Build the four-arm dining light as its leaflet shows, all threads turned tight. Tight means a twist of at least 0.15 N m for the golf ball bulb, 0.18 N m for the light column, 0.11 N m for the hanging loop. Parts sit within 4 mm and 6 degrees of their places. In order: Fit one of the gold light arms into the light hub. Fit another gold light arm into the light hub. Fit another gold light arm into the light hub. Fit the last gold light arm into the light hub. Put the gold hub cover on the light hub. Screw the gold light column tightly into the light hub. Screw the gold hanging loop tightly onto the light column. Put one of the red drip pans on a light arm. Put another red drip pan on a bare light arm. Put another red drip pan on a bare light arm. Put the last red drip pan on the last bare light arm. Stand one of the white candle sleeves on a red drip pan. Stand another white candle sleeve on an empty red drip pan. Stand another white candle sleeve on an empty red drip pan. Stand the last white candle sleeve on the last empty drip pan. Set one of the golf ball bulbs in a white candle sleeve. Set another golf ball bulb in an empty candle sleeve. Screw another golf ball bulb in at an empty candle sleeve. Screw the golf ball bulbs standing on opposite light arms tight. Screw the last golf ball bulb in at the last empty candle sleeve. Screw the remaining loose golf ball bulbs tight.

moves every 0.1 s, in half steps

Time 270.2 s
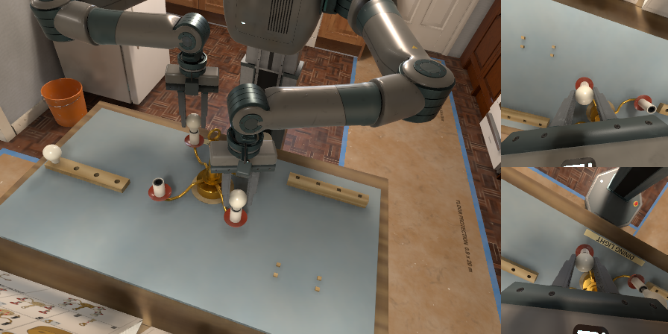C547 R475658433500600500600500497042e394598456 L507658368500600500400500495042e590585389

R500498500498574501500 L503498503500572500500
R500498500498556501500 L503498503500556500500
R500498500498542501500 L503498503500540500500
R500498500498530501500 L503498503499530498500
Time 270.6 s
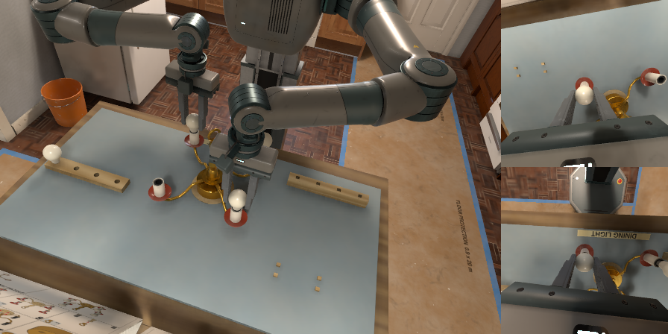C547 R475658433500600500591500459042e394599456 L507658368500600499405500533042e590584389

R500498500500518500500
hold
hold
R500500500498502501500
hold
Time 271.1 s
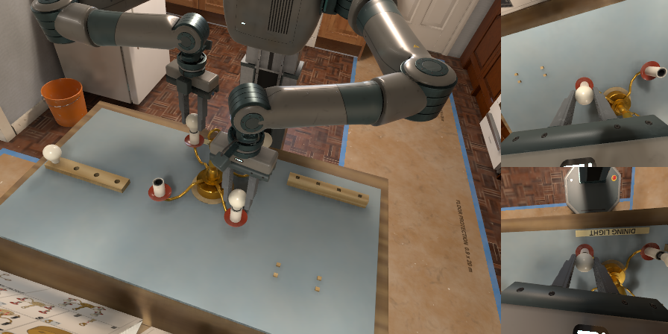C547 R475658433500600501588500452042e394599456 L507658368500600499408500539042e590584389

hold
R500500500498500501520 L502500501500502500520
hold
hold
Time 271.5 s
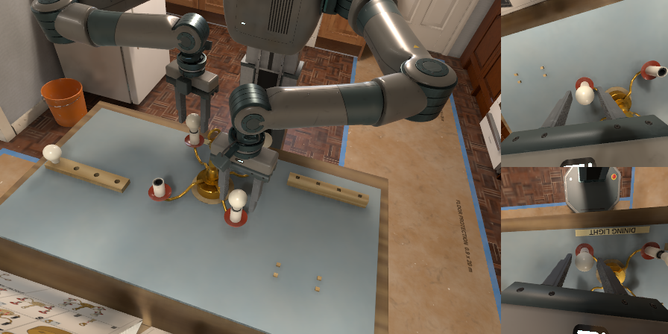C547 R475658433500600500588500452062e394599456 L508658368500600499408500540062e591584389

hold
R499494504 L501494502
R499478504 L501476504
R501458504 L501458502
R502442501 L501444502
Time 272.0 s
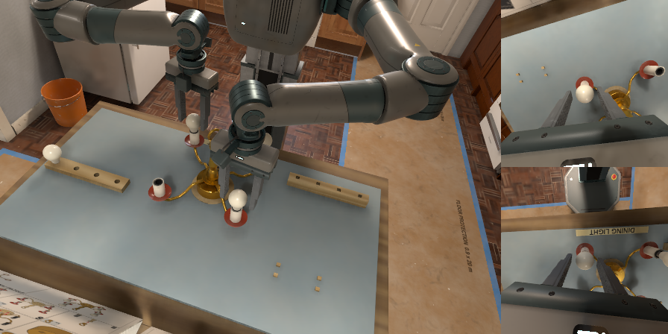C547 R475655433500600500588500452062e394597456 L508655368500600499408500540062e591583389

R501436502 L501442502500498500500
R485446498500490500500 L501452504500486500500
R464460492500478500500 L502466506500472500500
R431478485501464502500 L503476511500456500500
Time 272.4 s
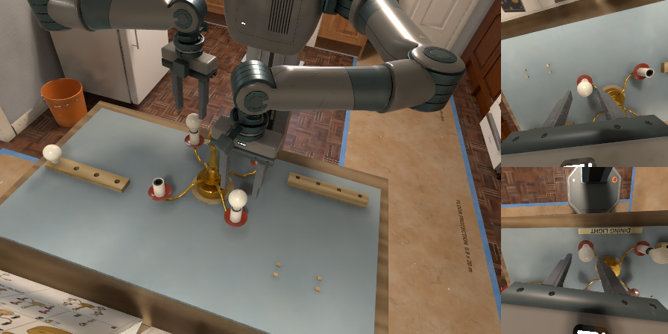C547 R473646432500600499589500455062e392591457 L508647368500600499406500535062e591578389

R404488479500450500500 L505478517502442499500
R377498474500438500500 L507478525500432500500
R362504470500430500500e432500593 L509478531500428500500
R353510469501426502500e436500594 L510482533500424500500
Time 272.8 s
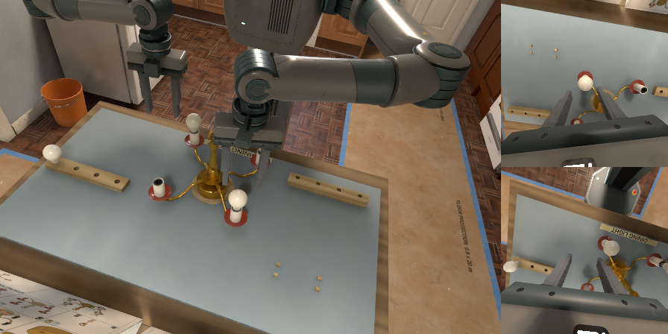C547 R452645427500600500600500491062e381591471 L509643372500600499400500495062e592576389

R352514467501424502500e447498587 L512484534500424500500
R352520465501422502500 L512488534500424500500
R352524465498422501500 L512488534500424500500e513486502
R354528464498422501500 L512490534501422502500
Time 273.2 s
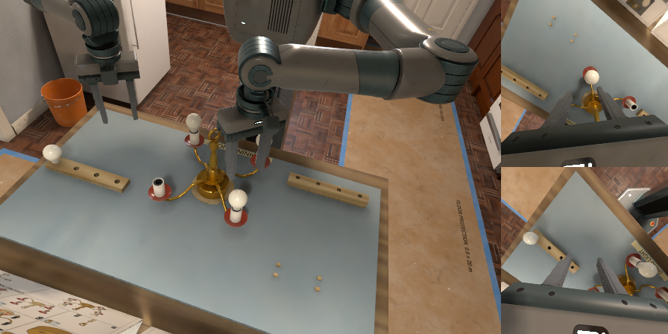C547 R429648422500600501595500531062e372591486 L510641377500600499411500455062e595574389

R354530466498422501500 L513490536501422502500
R357534468499422502500 L515494535502422501500
R361540468499424502500 L515494535502424499500
R376542470499432502500 L515494535502424499500
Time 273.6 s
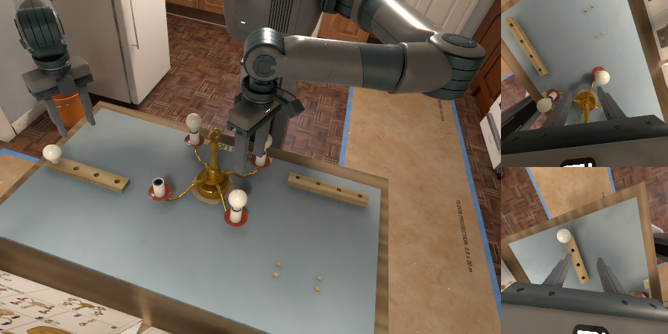C547 R400655415501600501566499575062e369592494 L512640383500600499446499416062e598572390

R396542473499440502500 L513494536500424500500
R425538481499454502500 L515496535500422500500e511488503
R452530487499468502500 L515496535500422500500
R477516492499482502500 L515496535501422502500
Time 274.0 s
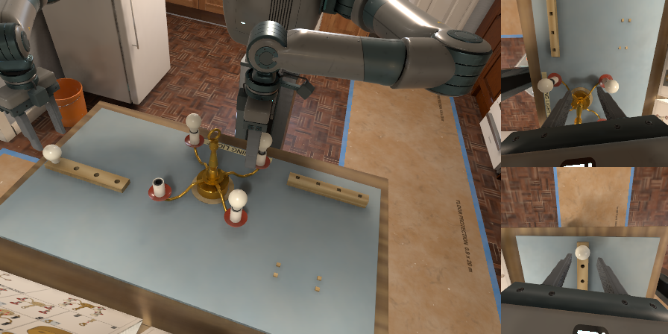C547 R384662411501600501540499591062e369594495 L514639389501600499491499400062e599570390

L513496536501424502500
R500500500 L515498535501424502500
L515498535500424500500
L515498535500424500500
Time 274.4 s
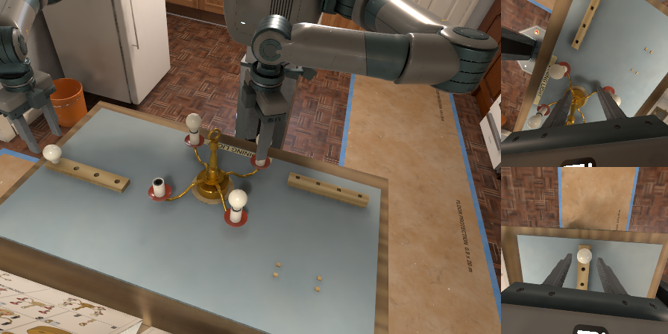C547 R382663411500600500537500593062e369594495 L516639395500600499537499407062e602569391

L513500536500424500500e507488502
L513500536500422500500
L513500536500422500500
L515502535500422500500
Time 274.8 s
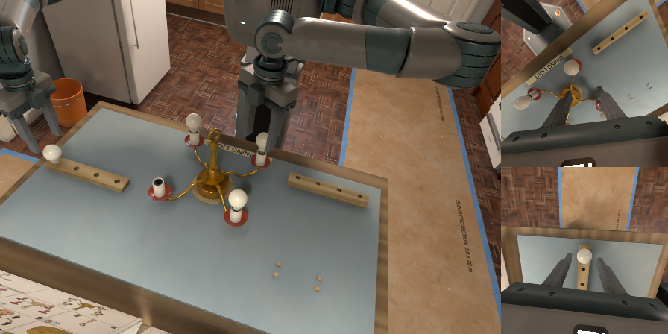C547 R382663411500600500537500593062e369594495 L518639401500600499572499430062e602567391

L514502533501424502500
L515504535501424502500
L515504535501424502500
L513504536502422499500e502490501
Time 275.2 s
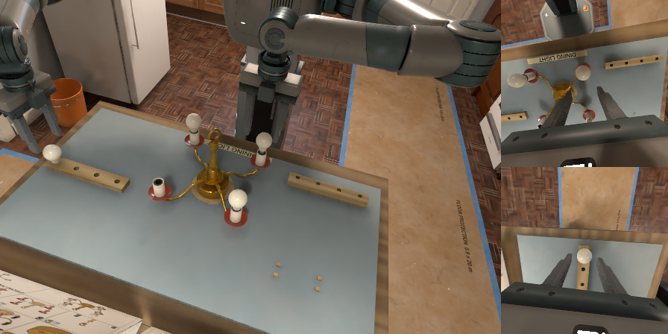C547 R382663411500600500537500593062e369595495 L520640406500600499596500471062e604566392

L512506534502422499500
L512508534500424500500
L512510534500426500500
L513510530500432500500
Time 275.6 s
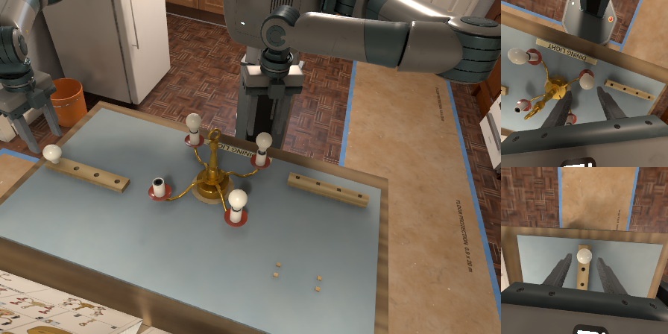C547 R382663411500600500537500593062e369595495 L522641413500600499597500523062e604565392

L511510524500442500500
L510510518500456500500
L506508513500468500500
L505504509500482500500
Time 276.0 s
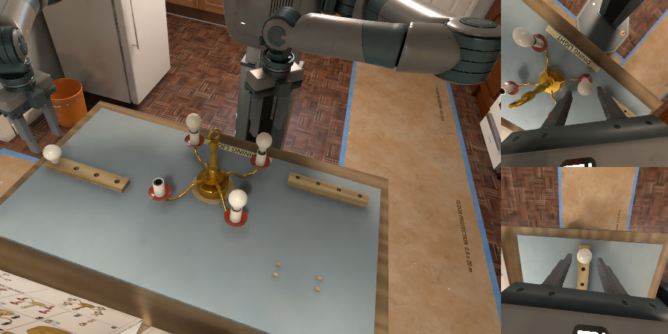C547 R382663411500600500537500593062e369595495 L524643416500600499586500551062e604565392

hold
hold
hold
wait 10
R504514501 L504516501
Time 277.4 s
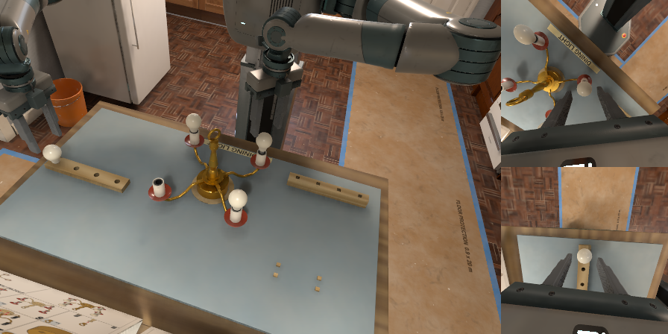C547 R382663411500600500537500593062e369595495 L524644417500600499584500554062e604565392

R504532501 L504534499501500502500
R505546503 L504548499e499532496
R503548503 L502548499e499526496
R502542501e505514494 L502544501e497526497
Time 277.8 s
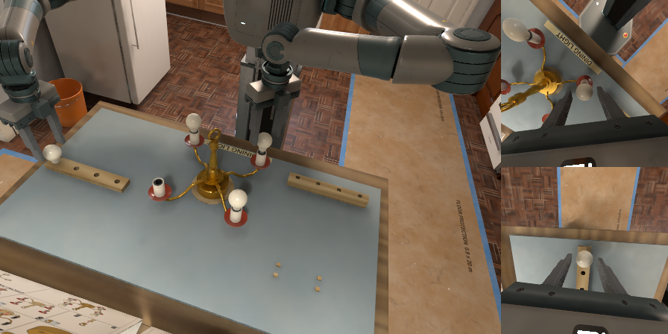C547 R383671411500600500537500593062e369597495 L524652416500600500584500554062e604569391

R502538501e505512494 L503538503
R502522501 L503524503
hold
R502500501
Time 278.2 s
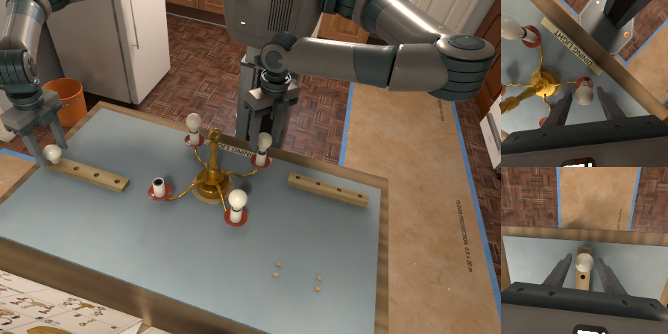C547 R383675411500600500537500593062e370599495 L524656417500600500584500554062e603573391

hold
hold
R502496501500500500473 L501498502500500500473
hold
hold
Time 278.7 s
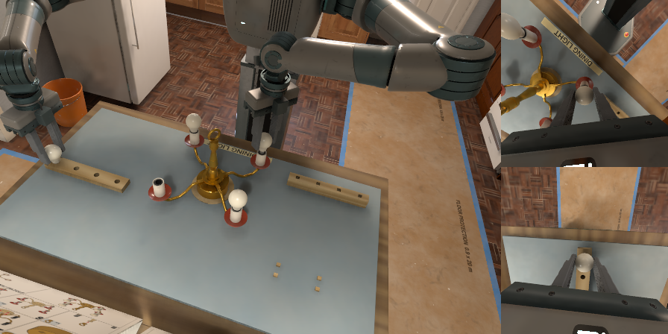C547 R383675411500600500537500593042e369599495 L524656417500600500584500554042e603573391

L502498501
L502498501500524500500
R502498501498500501492 L502500501500566500492
R502488501 L502500501500606500500
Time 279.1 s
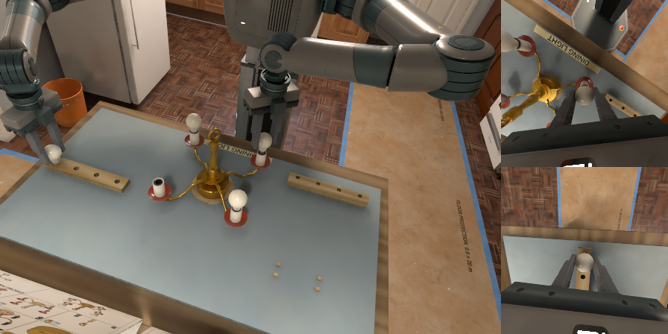C547 R383675411500600500537500593042e369599495 L524656417500600500594500533042e603573391

R502470501 L502500501500626500500e500500500
R504452501500494500500 L502500501500630500500
R506440500500486500500 L502500501500632500500
R519434494502474499500 L502500501500632500500e500496500
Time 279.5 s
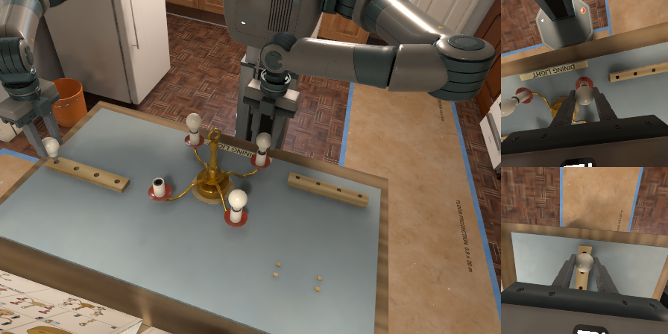C547 R383669411500600499534501594042e369596495 L524656417500600500594500465042e603573391

R542430485500460500500 L502500501500632500500
R568432476500446500500 L502500501500632500500
R586436468501436502500 L502500501500632500500e496502499
R599446462502430501500 L502500501498632501500
